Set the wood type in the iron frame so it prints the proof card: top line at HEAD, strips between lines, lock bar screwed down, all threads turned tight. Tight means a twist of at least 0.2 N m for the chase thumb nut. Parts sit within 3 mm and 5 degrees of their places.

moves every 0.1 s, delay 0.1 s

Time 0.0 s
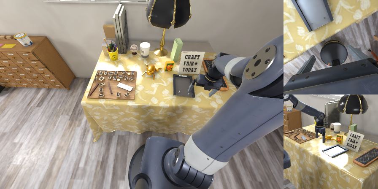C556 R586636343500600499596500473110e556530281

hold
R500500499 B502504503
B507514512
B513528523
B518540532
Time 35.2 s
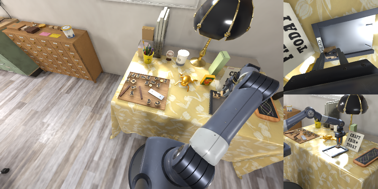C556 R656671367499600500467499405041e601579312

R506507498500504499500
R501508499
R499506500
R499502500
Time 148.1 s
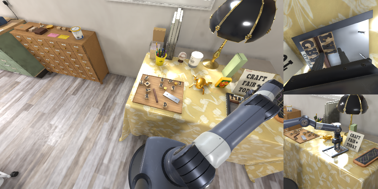C556 R686682347500600500462500408046e618601301

R499490499
R497485499500499500500
R493483500500496500508
R482488502500489500500
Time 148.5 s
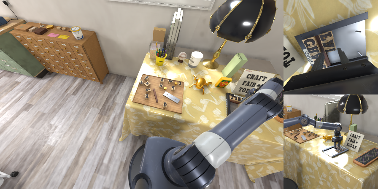C556 R685676347499600500464500407047e617596301

R468495504500482500500
R453498506500474500500
R442498506500468500500
R437498507500464500500
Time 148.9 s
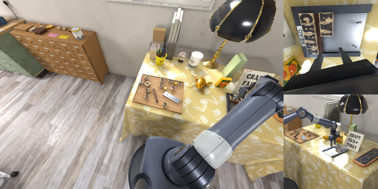C556 R666675349499600500501500400054e608577303

R434499507500463500500
R435500507500463500500
R434499507500463500500
R434499507500463500500
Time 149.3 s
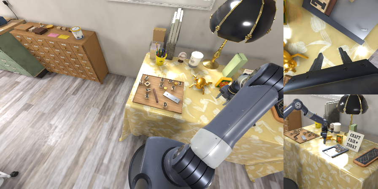C556 R637675353500600500555500417054e593562306

R434499507500463500500
R435500508500463501500
R435499508500463501500
R436499507500463500500
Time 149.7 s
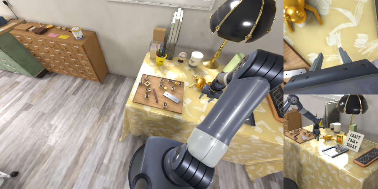C556 R612675356500600500589500454054e582555308

R435499507500463500500
R436500508500463500500
R435499508500463501500
R435499507500463501500
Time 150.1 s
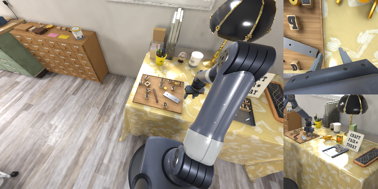C556 R584675359500600500600500509054e567550311

R434499507500463500500
R434500508500463500500
R436500508500464501500
R437499507500464501500
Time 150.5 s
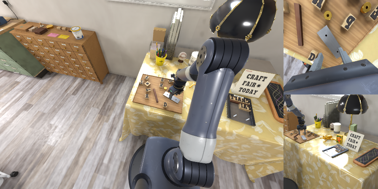C556 R552675363500600500574500567054e548548313

R436499507500463500500
R439499507501465500500
R442499507501467501500
R450499506500472501500
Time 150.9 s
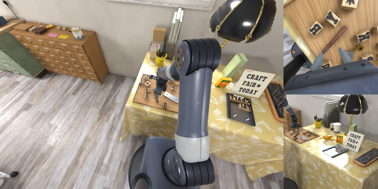C556 R527675366501600501534499594054e536549314

R459499504500476500500
R470500503500482500500
R481500502500489501500
R490502501500494501500
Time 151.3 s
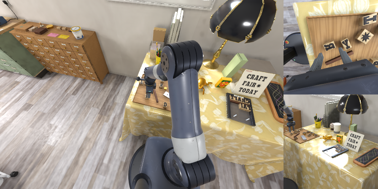C556 R511675368501600500502500600054e526552315

R496505500
R499505499
R501503499
R501501499
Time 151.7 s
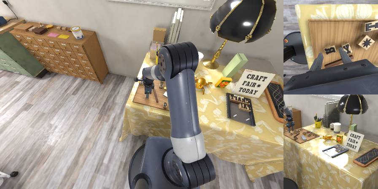C556 R509677368500600500498500600054e524553316

hold
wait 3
R503500499
hold
hold
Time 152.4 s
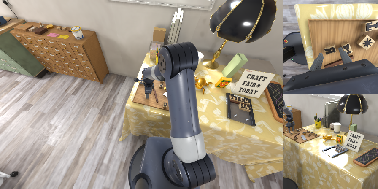C556 R509677368500600500498500600054e525554317

hold
R501502498500499500500
R501506498
R501511498500499500500
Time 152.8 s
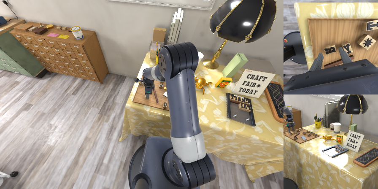C556 R510678368500600500498500600054e525554317

R501513498
R501510499
R501505499
hold
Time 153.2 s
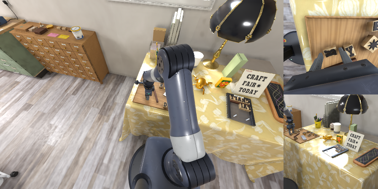C556 R510683368500600500497500600054e524557319

R501500499
R501499499501500500481
hold
hold
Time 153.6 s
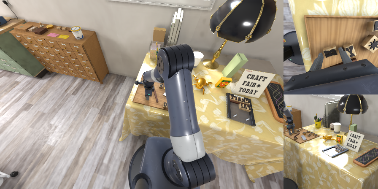C556 R510683368500600501497499600049e524557319

hold
hold
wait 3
R500493499
R501485499
